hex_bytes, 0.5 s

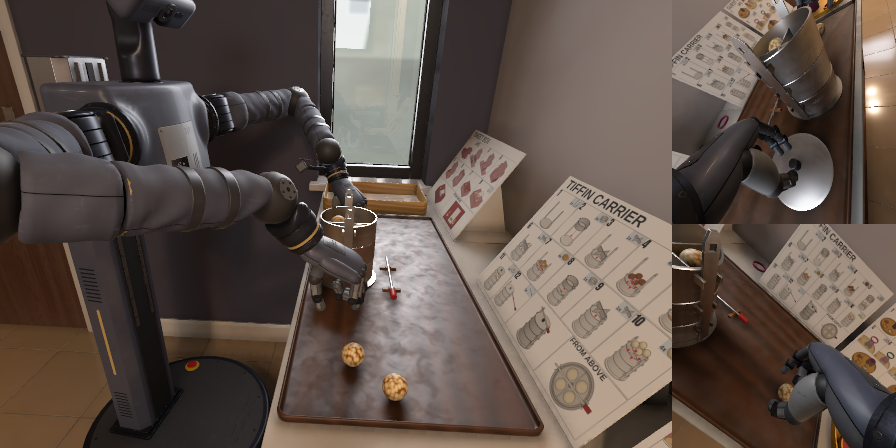R 15 363 514, -1 100 3, 100 1 8, 27, tips 15 18 124, 15 76 126, 7 44 74, -10 40 66, -21 39 59. L 37 402 908, 0 100 0, -62 0 79, 30, tips 15 -25 124, 24 -69 125, 6 -69 126, -10 -40 66, -21 -39 59. Base. Camera 454, 1 39 92, 100 -3 0

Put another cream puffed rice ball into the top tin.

5E08E796A7E27B694BB79800800800800800800800800800800800800800800800800800800800800800B06800800800800800800800800800800800800800800800800800800
